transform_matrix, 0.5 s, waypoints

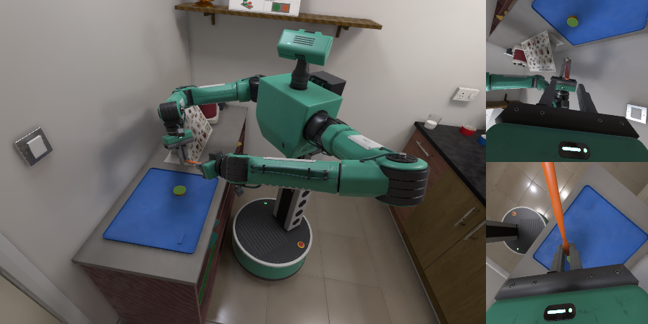R 567 -55 277, -5 32 -95, 99 15 0, 11. L 544 119 383, 12 -86 -50, 99 13 0, 42. Base. Camera 783 695 900, -44 -64 -63, -85 52 7
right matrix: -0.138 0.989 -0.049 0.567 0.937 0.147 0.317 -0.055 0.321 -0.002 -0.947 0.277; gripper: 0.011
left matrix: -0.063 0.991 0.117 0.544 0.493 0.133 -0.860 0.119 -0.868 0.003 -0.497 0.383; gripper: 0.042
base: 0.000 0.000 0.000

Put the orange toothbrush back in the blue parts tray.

right matrix: -0.138 0.989 -0.050 0.567 0.937 0.147 0.317 -0.056 0.321 -0.003 -0.947 0.277; gripper: 0.000
left matrix: -0.066 0.992 0.105 0.552 0.507 0.124 -0.853 0.056 -0.860 -0.003 -0.511 0.344
